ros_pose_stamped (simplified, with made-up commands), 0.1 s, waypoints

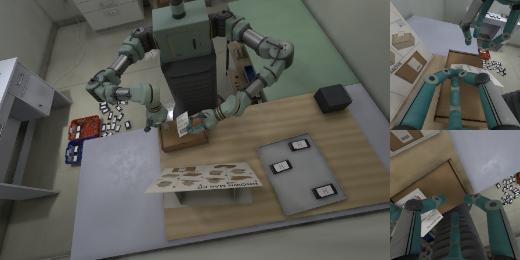R 499 -167 1026, 1 -9 -100, -83 -56 4, 40, tips 0 -28 147, 24 14 146, -24 14 146. L 542 -38 1011, 8 -89 -45, -74 -36 57, 0, tips 0 8 146, 6 -2 147, -7 -4 147. Base. Camera 924 43 1785, -43 -7 -90, 12 98 -13
right_pose: {position: {x: 0.4988, y: -0.1671, z: 1.0259}, orientation: {x: 0.883, y: -0.467, z: 0.025, w: 0.036}}
right_gripper: {position: 0.0396}
right_thumb: {thumb_x: 0.0000, thumb_y: -0.0278, thumb_z: 0.1465}
right_index: {index_x: 0.0237, index_y: 0.0141, index_z: 0.1464}
right_middle: {middle_x: -0.0243, middle_y: 0.0142, middle_z: 0.1461}
left_pose: {position: {x: 0.5417, y: -0.0383, z: 1.0106}, orientation: {x: 0.786, y: -0.325, z: 0.246, w: 0.465}}
left_gripper: {position: 0.0000}
left_thumb: {thumb_x: 0.0000, thumb_y: 0.0077, thumb_z: 0.1462}
left_index: {index_x: 0.0056, index_y: -0.0023, index_z: 0.1469}
left_middle: {middle_x: -0.0073, middle_y: -0.0039, middle_z: 0.1468}
base: {forward: 0.0000, left: 0.0000, turn_left: 0.000}

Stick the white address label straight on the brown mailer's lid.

right_pose: {position: {x: 0.4988, y: -0.1669, z: 1.0259}, orientation: {x: 0.883, y: -0.467, z: 0.025, w: 0.036}}
right_gripper: {position: 0.0401}
right_thumb: {thumb_x: 0.0000, thumb_y: -0.0279, thumb_z: 0.1465}
right_index: {index_x: 0.0243, index_y: 0.0140, index_z: 0.1462}
right_middle: {middle_x: -0.0246, middle_y: 0.0144, middle_z: 0.1462}
left_pose: {position: {x: 0.5421, y: -0.0457, z: 1.0098}, orientation: {x: 0.785, y: -0.325, z: 0.247, w: 0.465}}
left_thumb: {thumb_x: 0.0000, thumb_y: -0.0002, thumb_z: 0.1423}
left_index: {index_x: -0.0060, index_y: 0.0034, index_z: 0.1400}
left_middle: {middle_x: 0.0034, middle_y: 0.0017, middle_z: 0.1403}
